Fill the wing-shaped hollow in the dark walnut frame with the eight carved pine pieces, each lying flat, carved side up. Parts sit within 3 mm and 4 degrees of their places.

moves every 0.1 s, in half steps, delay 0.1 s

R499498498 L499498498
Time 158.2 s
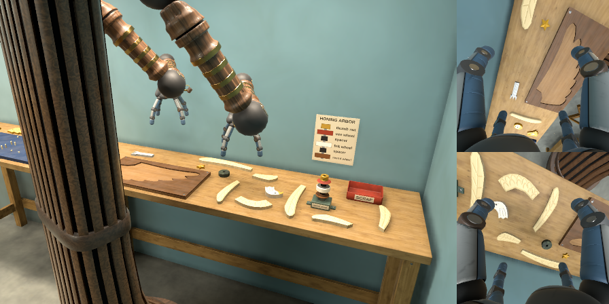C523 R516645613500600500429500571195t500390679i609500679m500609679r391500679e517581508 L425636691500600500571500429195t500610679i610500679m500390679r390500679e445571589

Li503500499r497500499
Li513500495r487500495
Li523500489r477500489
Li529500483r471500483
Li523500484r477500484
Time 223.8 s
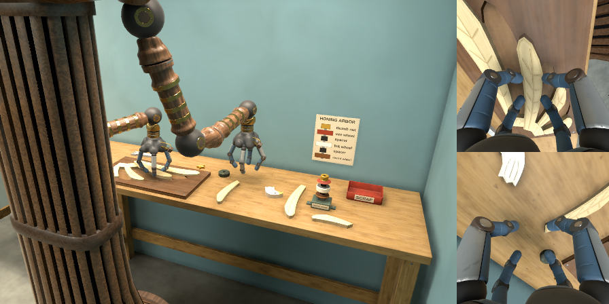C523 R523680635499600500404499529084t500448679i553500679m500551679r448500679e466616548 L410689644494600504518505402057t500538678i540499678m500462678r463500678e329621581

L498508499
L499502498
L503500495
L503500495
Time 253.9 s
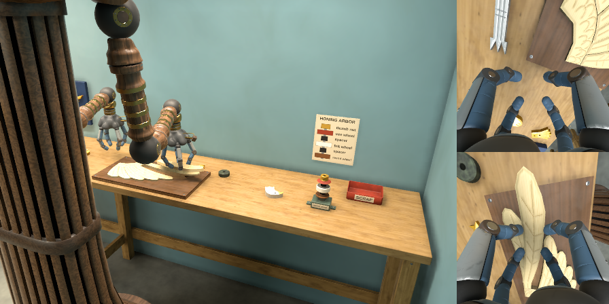C523 R439680642508600496404507473059t500460678i542501678m500539678r460500678e427620540 L344679701500600500570500428067t500543678i544500679m500457679r457500678e323617598

R453502517499486502500
R479502506501494502500
R494508500
R499516498
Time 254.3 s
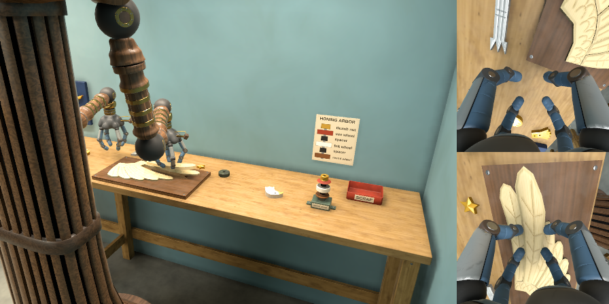C523 R431681646509600496407507464059t500460678i542501678m500539678r460500678e431619545 L344679701500600500570500428067t500543678i544500679m500457679r457500678e323617598

R501516498501500502500
R501510498
hold
hold
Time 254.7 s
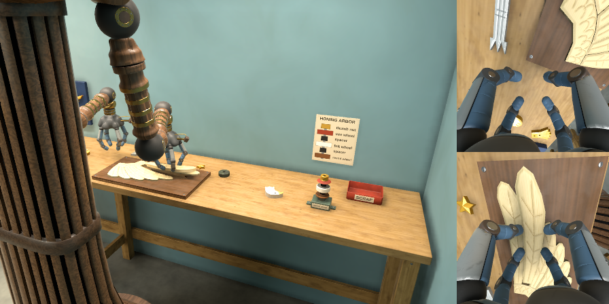C523 R431684646508600496407506464059t500460678i542501678m500539678r460500678e431619544 L344679701500600500570500428067t500543678i544500679m500457679r457500678e323617598

hold
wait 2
R503500497 L501498496
hold
hold
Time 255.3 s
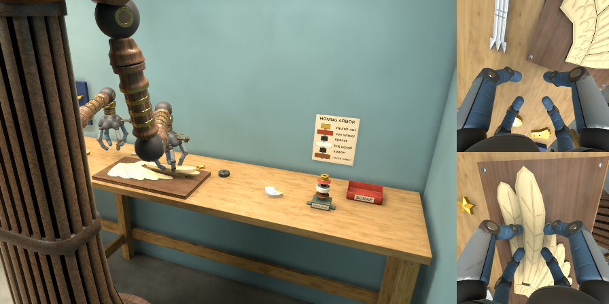C523 R431685646508600496407506464059t500460678i542501678m500539678r460500678e430619544 L344679700500600500570500428067t500543678i544500679m500457679r457500678e323617598

R499500496
R498502494502500501500
R498506492
R498510492
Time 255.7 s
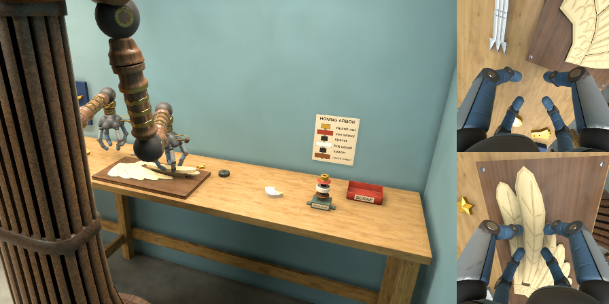C523 R431686645507600497407505464059t500460678i542501678m500539678r460500678e429620543 L344679700500600500570500428067t500543678i544500679m500457679r457500678e323617598

R499512496
R499510498
R499508498501498502500r504504499
R499506498503498505500
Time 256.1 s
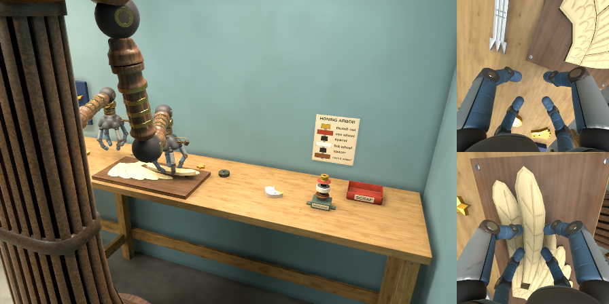C523 R431688645507600497407505464059t500460678i542501678m500539678r460500678e428620542 L344679700500600500570500428067t500543678i544500679m500457679r457500678e323617598

R498506501504500507500
R490508503505502509500
R485508504504502507500
R481504505503504505500
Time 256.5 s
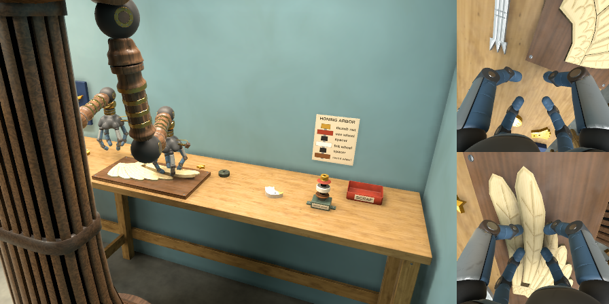C523 R429690646501600500407501464059t500460678i542501678m500539678r461500678e428620542 L344679700500600500570500428067t500543678i544500679m500457679r457500678e323617598

R476502511503506503500
R474500511
R474498511500504500500
R478498510
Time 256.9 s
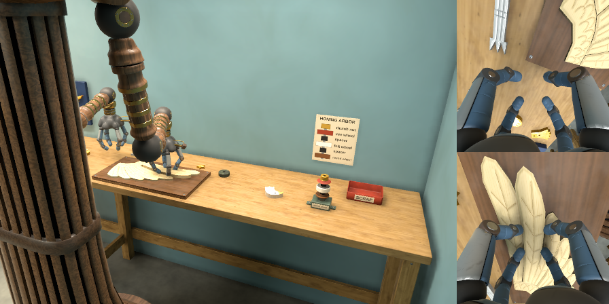C523 R424691648500600501405500467059t500460678i542501678m500539678r461500678e429620543 L344679700500600500570500428067t500543678i544500679m500457679r457500678e323617598

R481498507500504500500
R485498504
R488498503t500504498i494496498m497497499r503503498
R494500502t500501500i498498500m499499500r501501500
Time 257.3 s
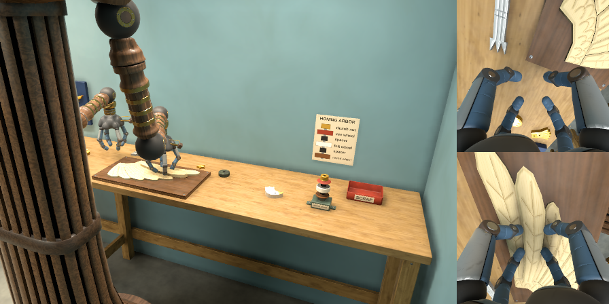C523 R420691650500600500405500470059t500460678i542501678m500539678r461500678e431619546 L344679700500600500570500428067t500543678i544500679m500457679r457500678e323617598

R496500501t500499500i501500500m500501500r499500500
Rt500499500i501500500r498500500
Rt500498500i502500500m499502500r498501500
Rt500498500i502500500m499503500r497501500
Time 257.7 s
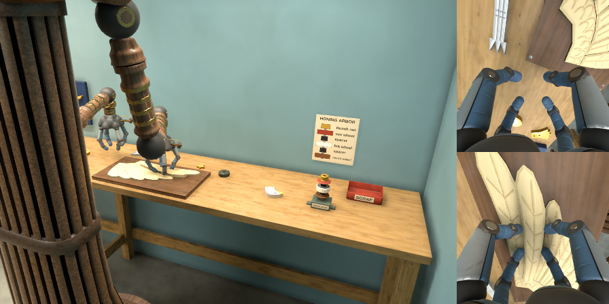C523 R419691651500600500405500470062t500458679i544501678m501540678r459500678e431619547 L344679700500600500570500428067t500543678i544500679m500457679r457500678e323617598

Rt500495500i505500500m499507500r494500500
Rt500494500i506499500
Rt500494500i506499500
Ri505499501r498500501
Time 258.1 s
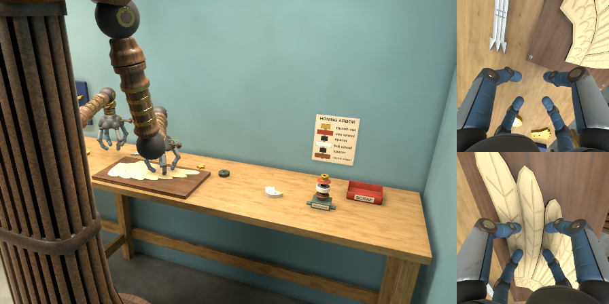C523 R419691651500600500405500470074t500452679i549501678m500546678r454500678e431619547 L344679700500600500570500428067t500543678i544500679m500457679r457500678e323617598

Ri504499501m500502501
R499498498
R498500499i501500500m500500501
R498500499t500503500i495500499m500495499r505500499
R498500499t500506499i490500498m500491498r508500498
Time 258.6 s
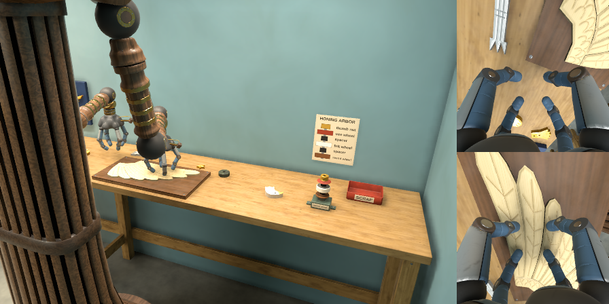C523 R419691651500600500405500470077t500450679i551500679m500547679r453500679e431619547 L344679700500600500570500428067t500543678i544500679m500457679r457500678e323617598

Ri491500498m500492497r508500497
Rt500499501i501500501m500504501r496500501
Rt500497501
hold
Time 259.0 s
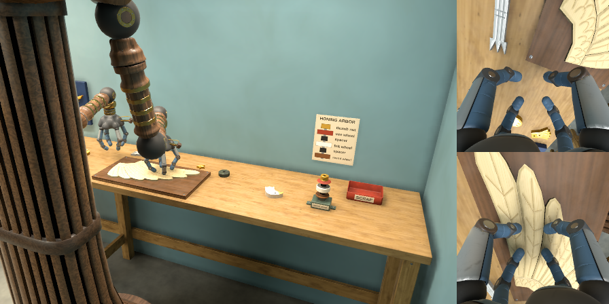C523 R419691651500600500405500470071t500454679i546500678m500545678r455500678e431619547 L344679700500600500570500428067t500543678i544500679m500457679r457500678e323617598

L499496498
R501494498m500502500r498500500 L495494497500498500500
R505486495m500502500 L487490497500496500500
R517466487500504500500 L467482494500494500500
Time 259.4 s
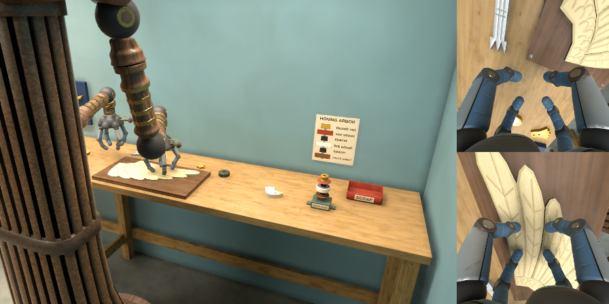C523 R419689651500600500405500470075t500452679i547500679m500547679r453500679e431619547 L343678700500600500571500429067t500543678i544500679m500457679r457500678e323617598

R534448479500510500500 L448472491500490500500
R562434467500518500500 L440466491500488500500
R583430455500524500500 L442466493500488500500
R600440446498526501500 L459476494500492500500
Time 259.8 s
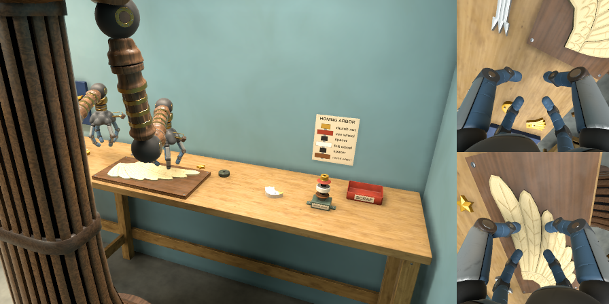C523 R431676645499600501402500482076t500452679i548500679m500548679r452500679e426620540 L331672699500600500576500435067t500543678i544500679m500457679r457500678e319618596

R607458442498528501500 L478488496501494502500
R611478443498530499500
R611492441498530499500
R611500441498530499500
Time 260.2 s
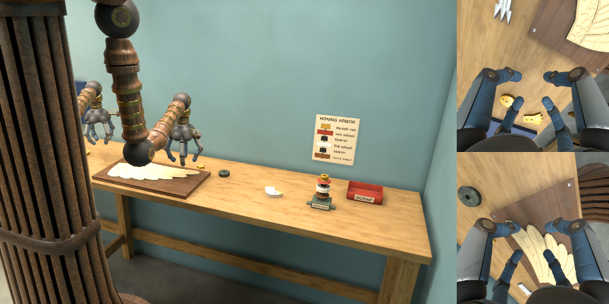C523 R451670634499600501400499501076t500452679i548500679m500548679r452500679e422621536 L328670699500600500578500437067t500543678i544500679m500457679r457500678e319618596

R609500442498530499500
R607498442499528498500
R601498444499528498500
R587500452498524499500 L499498498
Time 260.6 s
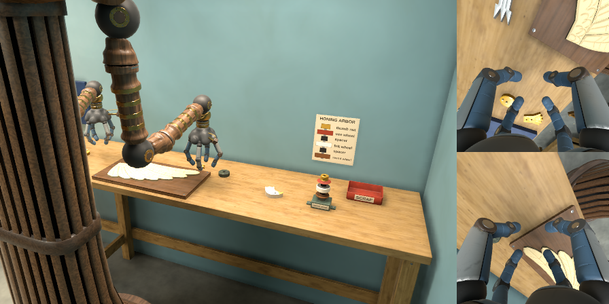C523 R475670622499600501403499522076t500452679i548500679m500548679r452500679e422621534 L328670699500600500578500437067t500543678i544500679m500457679r457500678e319618596

R569500463498518499500
R543498476499512498500
R521498486499506498500
hold
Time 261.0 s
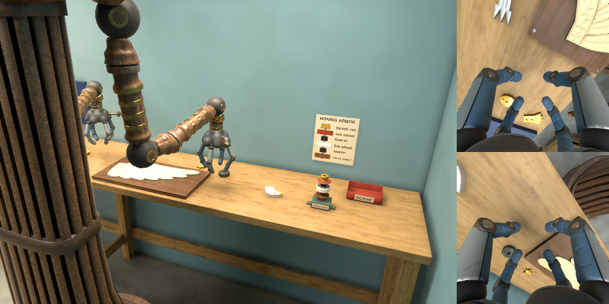C523 R488670615499600500406499534076t500452679i548500679m500548679r452500679e425621534 L328670699500600500578500437067t500543678i544500679m500457679r457500678e319618596

hold
R498500499
hold
hold
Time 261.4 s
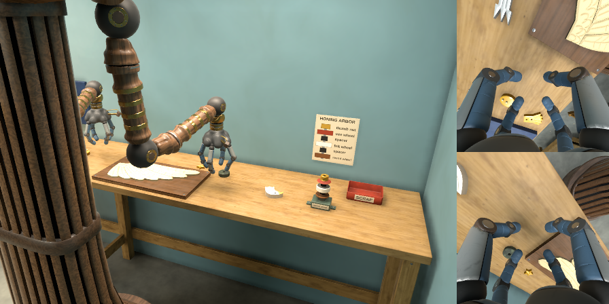C523 R488671615500600500406500534076t500452679i548500679m500548679r452500679e426621534 L328670699500600500578500437067t500543678i544500679m500457679r457500678e319618596

hold
hold
R498498499
hold
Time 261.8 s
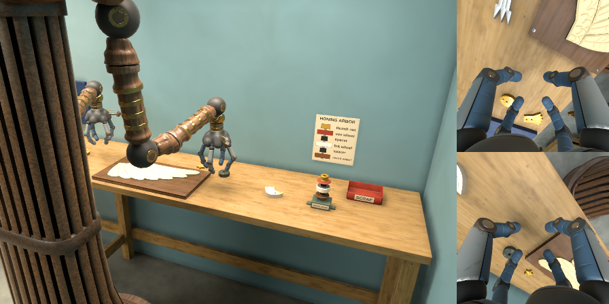C523 R488671615500600500406500534076t500452679i548500679m500548679r452500679e425621534 L328670699500600500578500437067t500543678i544500679m500457679r457500678e319618596

hold
hold
hold
hold
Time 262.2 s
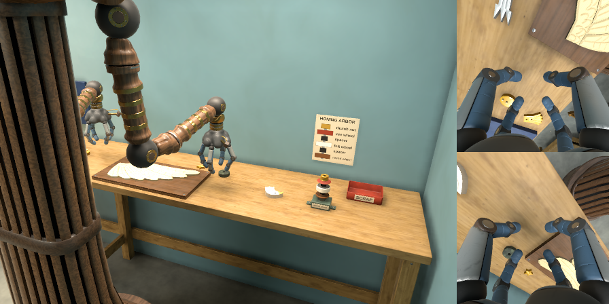C523 R488671615500600500406500534076t500452679i548500679m500548679r452500679e425621534 L328670699500600500578500437067t500543678i544500679m500457679r457500678e319618596

done
